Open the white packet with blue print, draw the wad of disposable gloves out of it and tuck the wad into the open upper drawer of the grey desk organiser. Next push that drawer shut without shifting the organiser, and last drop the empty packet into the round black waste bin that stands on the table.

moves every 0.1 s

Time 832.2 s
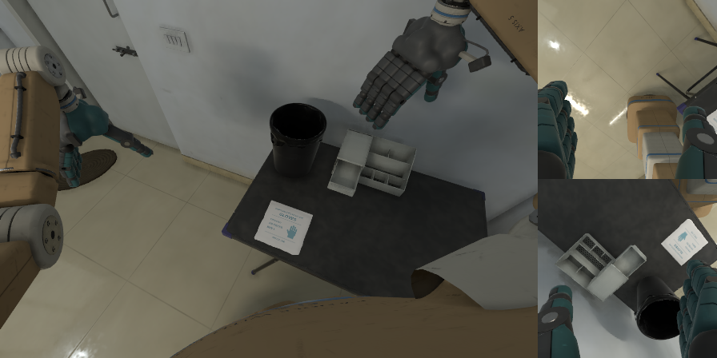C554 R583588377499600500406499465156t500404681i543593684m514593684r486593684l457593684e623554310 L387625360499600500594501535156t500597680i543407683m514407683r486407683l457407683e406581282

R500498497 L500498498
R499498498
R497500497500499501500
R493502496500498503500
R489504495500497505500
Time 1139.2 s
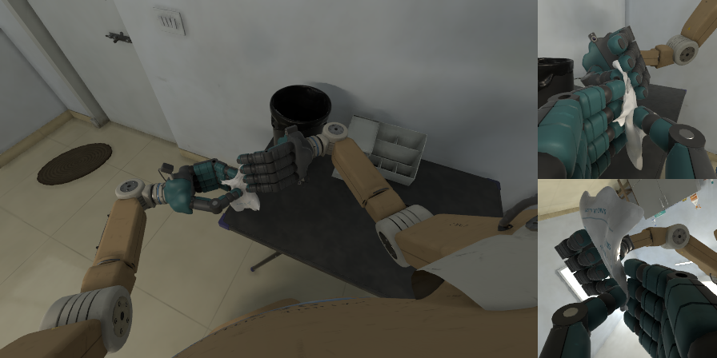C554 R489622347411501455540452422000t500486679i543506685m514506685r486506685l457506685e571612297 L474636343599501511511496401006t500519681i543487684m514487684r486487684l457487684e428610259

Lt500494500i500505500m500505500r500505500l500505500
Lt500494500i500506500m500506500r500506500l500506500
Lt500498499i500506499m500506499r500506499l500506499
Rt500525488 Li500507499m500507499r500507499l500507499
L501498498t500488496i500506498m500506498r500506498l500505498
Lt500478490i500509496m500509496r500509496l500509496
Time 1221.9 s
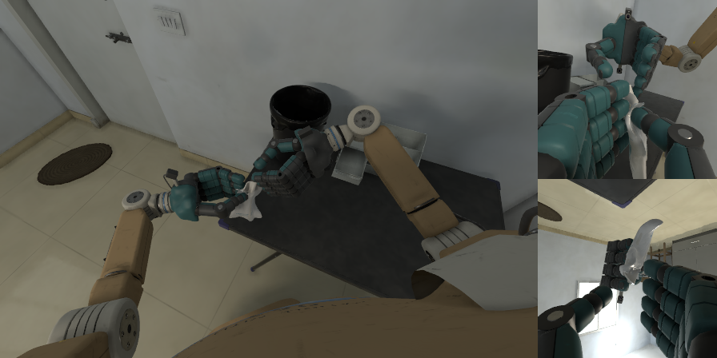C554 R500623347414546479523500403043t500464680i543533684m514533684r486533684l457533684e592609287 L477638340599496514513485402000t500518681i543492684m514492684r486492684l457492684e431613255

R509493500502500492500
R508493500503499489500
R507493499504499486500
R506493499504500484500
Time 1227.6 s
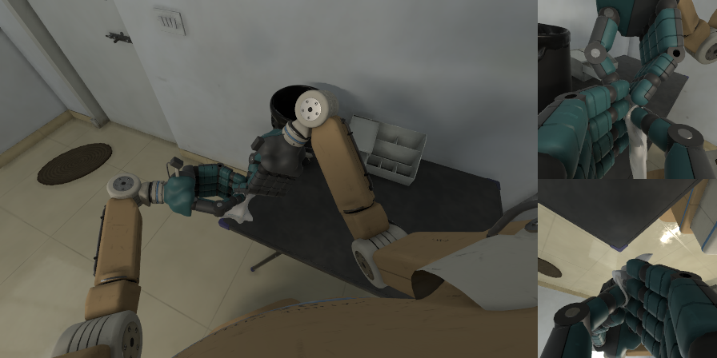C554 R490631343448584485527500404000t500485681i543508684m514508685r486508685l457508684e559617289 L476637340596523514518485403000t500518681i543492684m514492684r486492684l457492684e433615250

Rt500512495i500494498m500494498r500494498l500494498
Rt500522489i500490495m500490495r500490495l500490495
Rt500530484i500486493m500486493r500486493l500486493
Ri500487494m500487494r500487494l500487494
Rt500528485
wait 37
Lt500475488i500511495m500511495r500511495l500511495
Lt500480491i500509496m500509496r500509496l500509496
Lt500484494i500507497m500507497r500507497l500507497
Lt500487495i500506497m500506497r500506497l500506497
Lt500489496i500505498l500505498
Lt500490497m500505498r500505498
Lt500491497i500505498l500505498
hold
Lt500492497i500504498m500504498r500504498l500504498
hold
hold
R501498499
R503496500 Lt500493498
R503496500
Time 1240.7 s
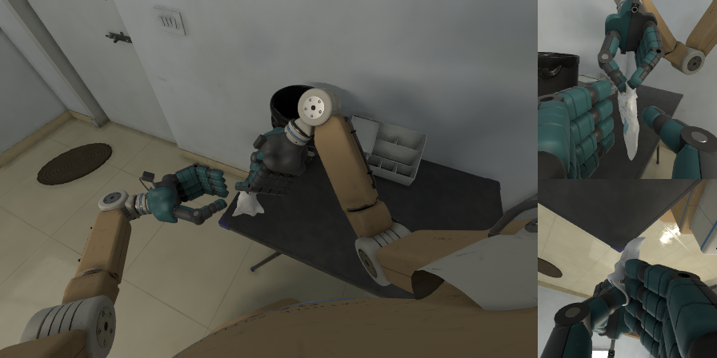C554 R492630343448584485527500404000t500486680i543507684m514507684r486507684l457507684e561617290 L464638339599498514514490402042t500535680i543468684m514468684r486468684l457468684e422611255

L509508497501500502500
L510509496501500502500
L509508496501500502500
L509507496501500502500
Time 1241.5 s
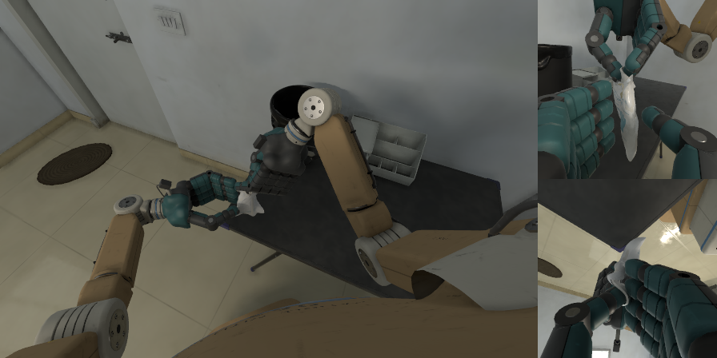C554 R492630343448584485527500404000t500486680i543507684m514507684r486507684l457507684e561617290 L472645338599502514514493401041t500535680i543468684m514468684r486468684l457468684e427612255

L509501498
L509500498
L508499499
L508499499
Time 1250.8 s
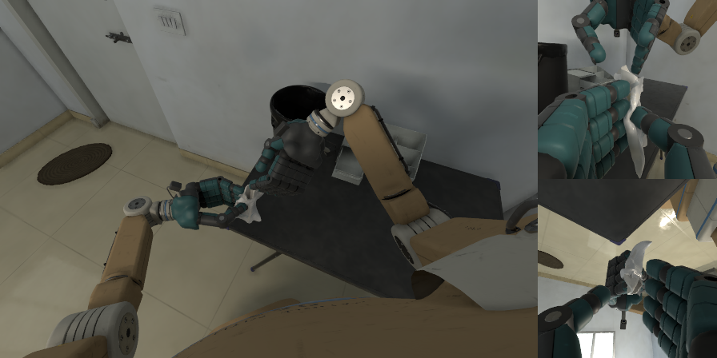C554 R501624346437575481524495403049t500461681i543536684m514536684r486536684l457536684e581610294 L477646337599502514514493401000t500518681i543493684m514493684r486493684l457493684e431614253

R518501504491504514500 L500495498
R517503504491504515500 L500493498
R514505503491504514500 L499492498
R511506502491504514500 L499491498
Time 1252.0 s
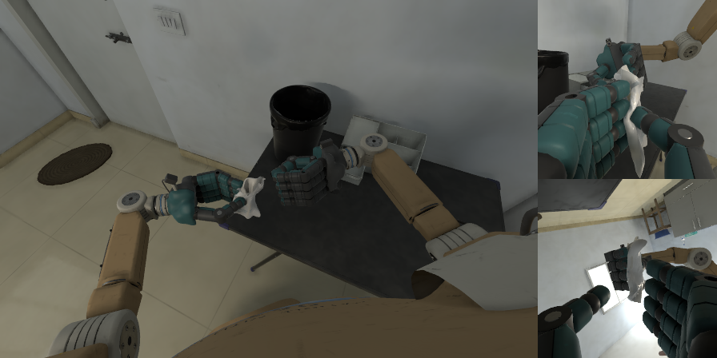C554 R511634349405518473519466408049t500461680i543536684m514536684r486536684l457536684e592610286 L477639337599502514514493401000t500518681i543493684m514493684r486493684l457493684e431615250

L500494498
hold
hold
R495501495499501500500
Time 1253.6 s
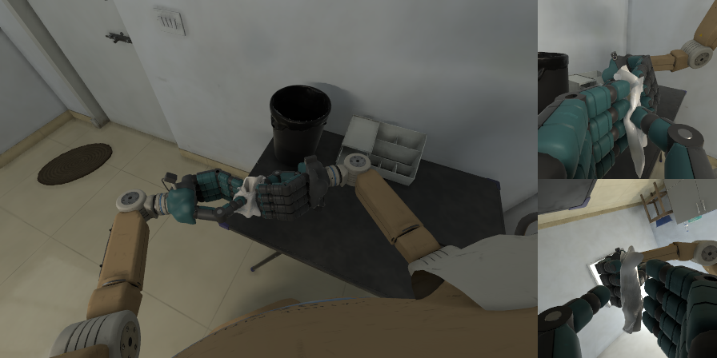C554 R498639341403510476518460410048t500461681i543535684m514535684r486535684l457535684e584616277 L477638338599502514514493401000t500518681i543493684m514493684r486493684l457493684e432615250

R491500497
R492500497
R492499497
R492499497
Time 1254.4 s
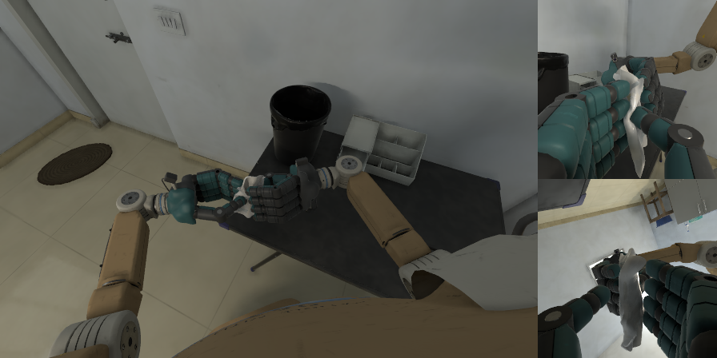C554 R493640339403511476518460410048t500461681i543535684m514535684r486535684l457535684e580618276 L477638338599502514514493401000t500518681i543493684m514493684r486493684l457493684e432615250

hold
Rt500505500i500495500m500495500r500495500l500495500
hold
Rt500505500i500495500m500495500r500495500l500495500
Rt500505500i500495500m500495500r500495500l500495500
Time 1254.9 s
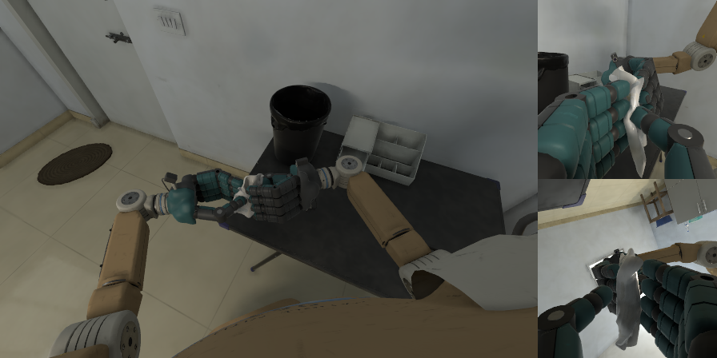C554 R493640339403511476518460410039t500466680i543531684m514531684r486531684l457531684e580618276 L477638338599502514514493401000t500518681i543493684m514493684r486493684l457493684e432615250

Rt500505500i500495500m500495500r500495500l500495500
Rt500505500i500495500m500495500r500495500l500495500
Rt500505500i500495500m500495500r500495500l500495500
Rt500505500i500495500m500495500r500495500l500495500
Rt500505500i500495500m500495500r500495500l500495500
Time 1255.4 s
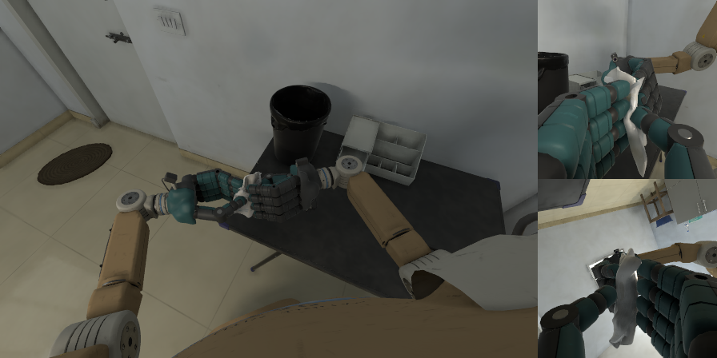C554 R493640339403510476518460410025t500472680i543523684m514523684r486523684l457523684e580618276 L477638338599502514514493401000t500518681i543493684m514493684r486493684l457493684e432615250

Rt500505500i500495500m500495500r500495500l500495500
Rt500505500i500495500m500495500r500495500l500495500
Rt500505500i500494500m500494500r500494500l500494500
Rt500505500i500494500m500494500r500494500l500494500
Rt500506500i500494500m500494500r500494500l500494500
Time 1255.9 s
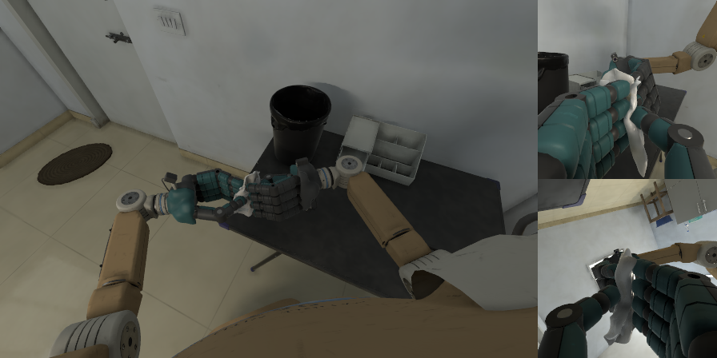C554 R493640339403510476518460410014t500477681i543516684m514516684r486516684l457516684e580618276 L477638338599502514514493401000t500518681i543493684m514493684r486493684l457493684e432615250

Rt500506500i500494500m500494500r500494500l500494500
Rt500506499i500494499m500494499r500494499l500494499
Rt500506499i500493499m500493499r500493499l500493499
Rt500506499i500493499m500493499r500493499l500493499
Rt500501499
Ri500493499m500493499r500499499l500499499
Rt500502499i500496499m500496499r500498499l500498499
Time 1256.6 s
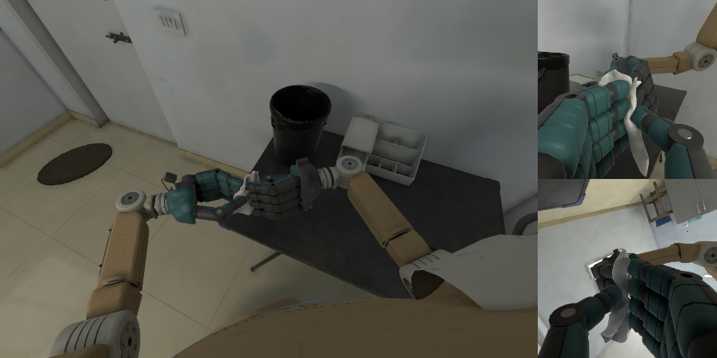C554 R493639339403510476518460410005t500479681i543510684m514510684r486510684l457510684e580618276 L477638338599502514515493401000t500518681i543493684m514493684r486493684l457493684e432615250

Rt500513495i500494497m500494497r500494497l500494497
Rt500522491i500490496m500490496r500490496l500490496
Rt500529486i500487494m500487494r500487494l500487494
hold
R500498500
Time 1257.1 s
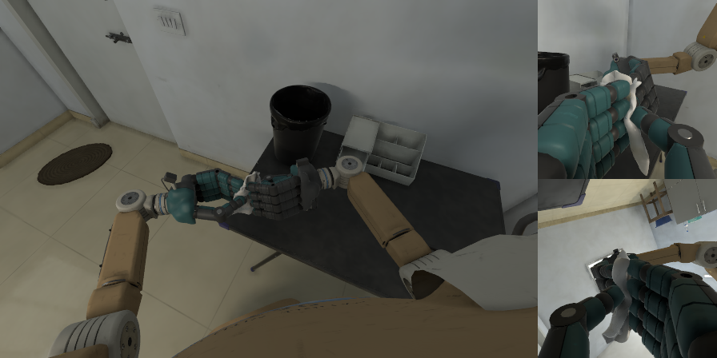C554 R493640339403510476518460410000t500483680i543509684m514509684r486509684l457509684e580618276 L477638338599502514515493401000t500518681i543493684m514493684r486493684l457493684e432615250

hold
R500498499
hold
R500498499
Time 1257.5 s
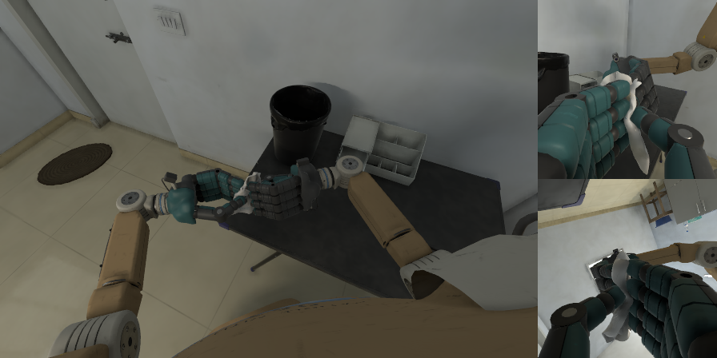C554 R494639339403510476518460410000t500484679i543509684m514509684r486509684l457509684e580618276 L477638338599502514514493401000t500518681i543493684m514493684r486493684l457493684e432615250

hold
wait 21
R502499500
R504499501
R506498501
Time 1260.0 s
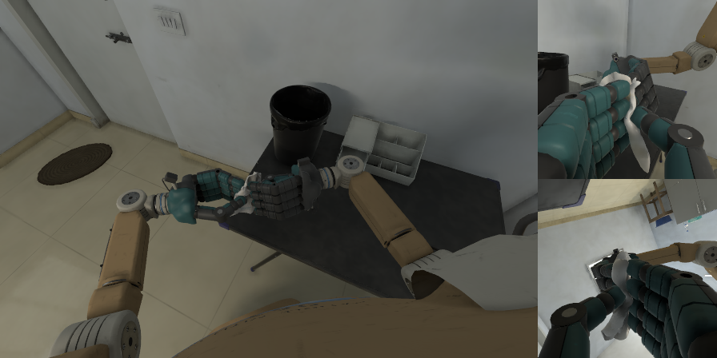C554 R494639339403510476518460410000t500484679i543509684m514509684r486509684l457509684e581617276 L477638338599502514514493401000t500518681i543493684m514493684r486493684l457493684e432615251

R507498501
R507499500
R507500500
hold
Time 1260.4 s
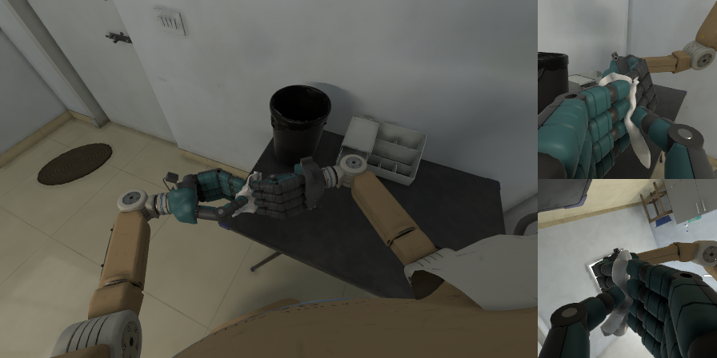C554 R496639340403510476518460410000t500484679i543509684m514509684r486509684l457509684e582617276 L478638338599502514514493401000t500518681i543493684m514493684r486493684l457493684e432615250

hold
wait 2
R506499500
R509499501
R510499502
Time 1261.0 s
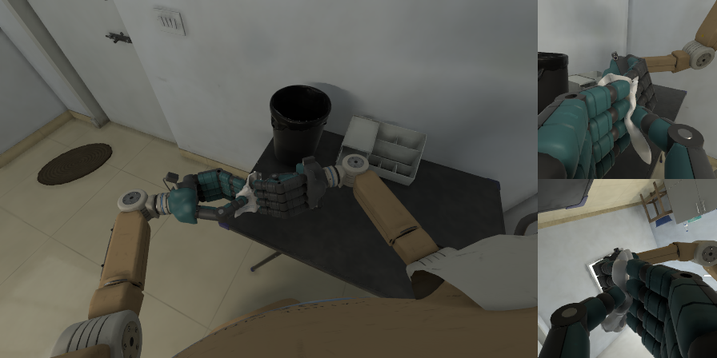C554 R498639340403510476518460410000t500484679i543509684m514509684r486509684l457509684e583616277 L478638338599502514514493401000t500518681i543493684m514493684r486493684l457493684e432615251

R510499501
hold
R505500500
R504500500
hold
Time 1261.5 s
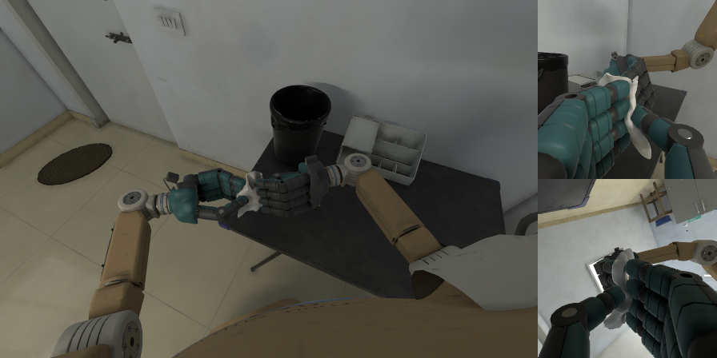C554 R499639340403510476518460410000t500484679i543509684m514509684r486509684l457509684e584616277 L478638338599502514514493401000t500518681i543493684m514493684r486493684l457493684e432615250

hold
R507500500
R509500501
R511500501
R511499501
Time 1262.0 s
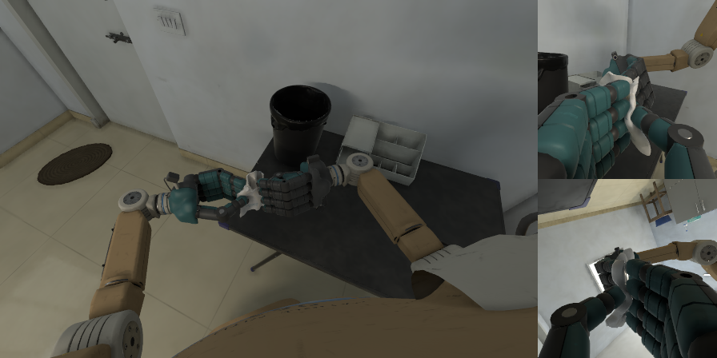C554 R501638341403510476518460410000t500484679i543509684m514509684r486509684l457509684e585615278 L478638338599502514514493401000t500518681i543493684m514493684r486493684l457493684e433615251

R509500500
hold
hold
hold
R508500501
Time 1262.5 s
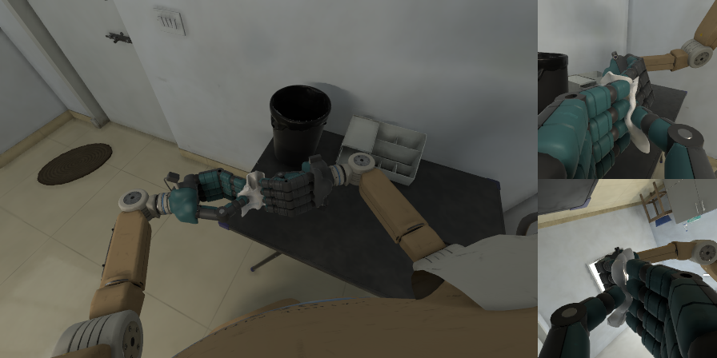C554 R502638341403510476518460410000t500484679i543509684m514509684r486509684l457509684e586615278 L478638338599502514514493401000t500518681i543493684m514493684r486493684l457493684e433615250

R511500501
R513500501
R513500501
hold
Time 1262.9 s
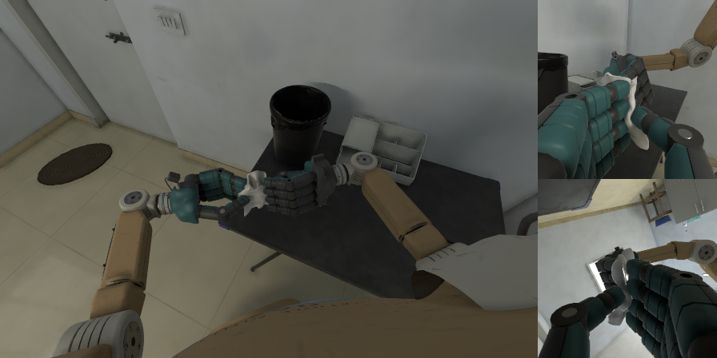C554 R504638342403510476518460410000t500484679i543509684m514509684r486509684l457509684e587614278 L479637338599502514514493401000t500518681i543493684m514493684r486493684l457493684e433615251

hold
hold
R510500501
R513500502
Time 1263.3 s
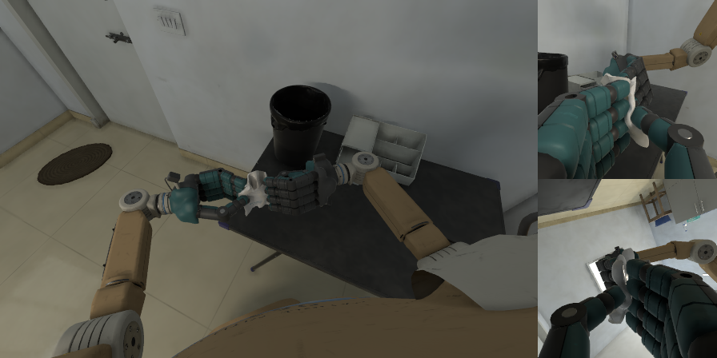C554 R505638342403510476518460410000t500484679i543509684m514509684r486509684l457509684e588614278 L479637338599502514514493401000t500518681i543493684m514493684r486493684l457493684e433615251

R514501502
R514501502 Ll500514494
hold
R510500501
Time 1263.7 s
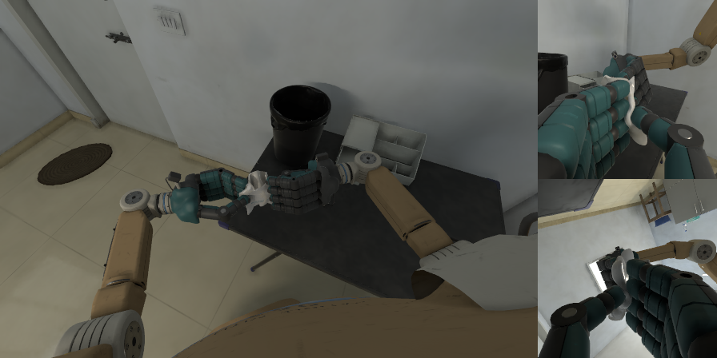C554 R507638342403510476518460410000t500484679i543509684m514509684r486509684l457509684e589613279 L479637338599502514514493401000t500518681i543493684m514493684r486493684l457493684e433615251

hold
hold
R512501501
R514501502
R516501502
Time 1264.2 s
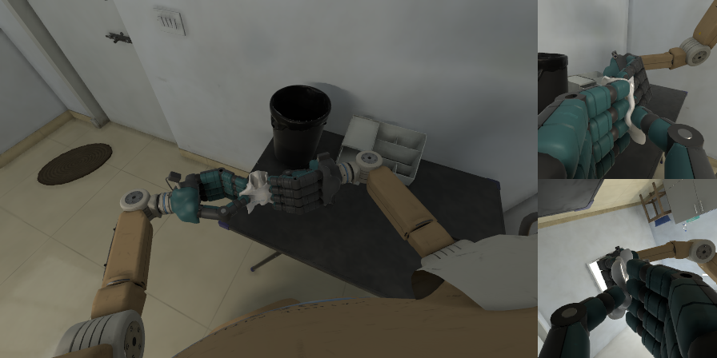C554 R508638343403510476518460410000t500484679i543509684m514509684r486509684l457509684e590613279 L479637338599502514514493401000t500518681i543493684m514493684r486493684l457493684e433615251

R516500502
hold
R512501501
hold
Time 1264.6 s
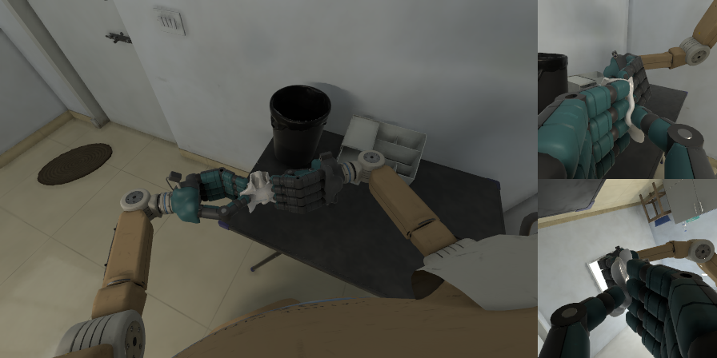C554 R509638343403510476518460410000t500484679i543509684m514509684r486509684l457509684e591613280 L480637338599502514515493401000t500518681i543493684m514493684r486493684l457493684e433615251

hold
R507502500
R503502499499500499500
R500502498
R498502498
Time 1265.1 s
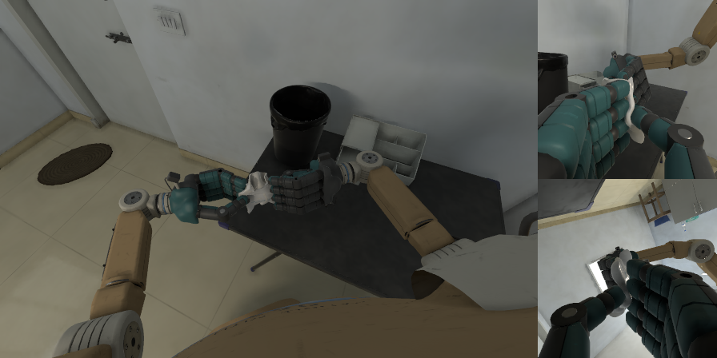C554 R508638343404510476519459411000t500484679i543509684m514509684r486509684l457509684e590613280 L479637338599502514514493401000t500517681i543493684m514493684r486493684l457493684e433615250

R497502498500500498500
R496501498
hold
hold
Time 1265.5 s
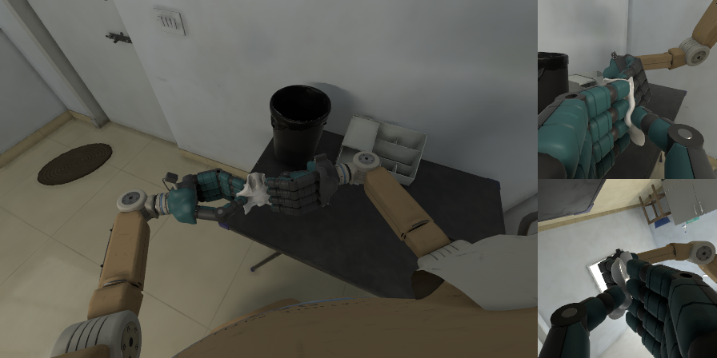C554 R506639342404511475518459411000t500484679i543509684m514509684r486509684l457509684e588614279 L477638338599502514514493401000t500517680i543493684m514493684r486493684l457493684e432615250

R501499499
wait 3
Rt500522489i500490495m500490495r500490495l500490495
Rt500509496i500500498m500500498r500500498l500500498
Rt500495500i500510499m500510499r500510499l500511499
Rt500490501i500514500m500513500r500513500l500514500
Rt500487502m500513500r500513500
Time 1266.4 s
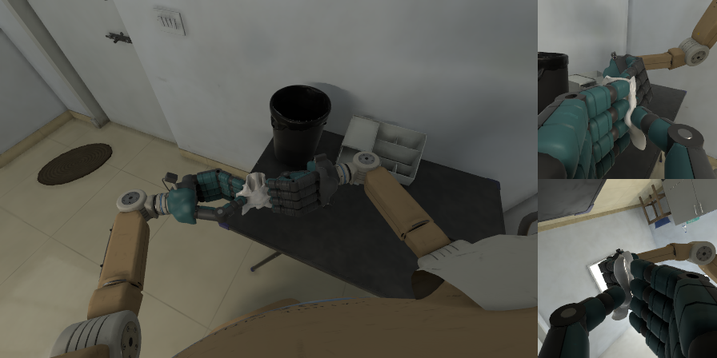C554 R506640342404511475518459411009t500482679i543517683m514517683r486517683l457517683e588614279 L477638337599502514514493401000t500517680i543493684m514493684r486493684l457493684e432615250

Rt500491502m500507501r500507501
R499498498t500495501i500502500l500502500
Rt500498500
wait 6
R501498499t500494500i500506500m500506500r500506500l500506500
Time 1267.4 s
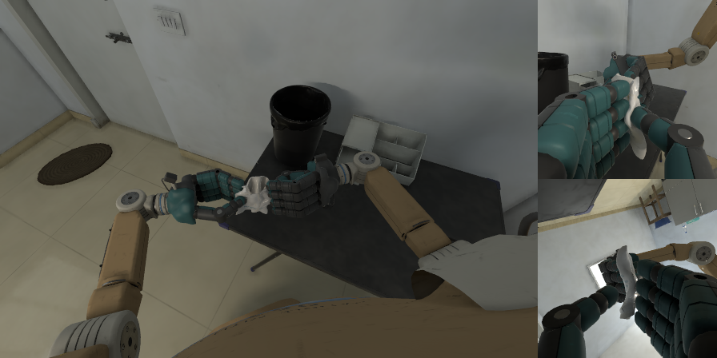C554 R506640342404511475518459411024t500473680i543523684m514523684r486523684l457523684e589614279 L477638337599502514514493401000t500517680i543493684m514493684r486493684l457493684e432615250

R504498500t500490500i500510500m500510500r500510500l500510500
R509497501
R512497502
R513496502
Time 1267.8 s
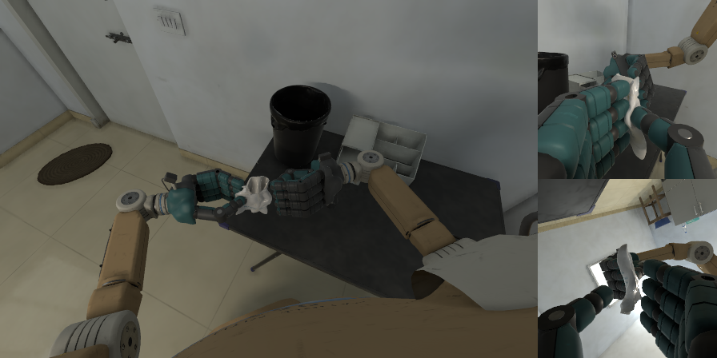C554 R510639343404511476518459411041t500465680i543533684m514533684r486533684l457533684e591612280 L477638337599502514514493401000t500517680i543493684m514493684r486493684l457493684e432615250

R512495502501500499500
R511493501503500497500t500497500i500502500m500502500r500502500l500502500
R509491501505499496500
R507488500507498494500i500502500m500502500r500502500l500502500
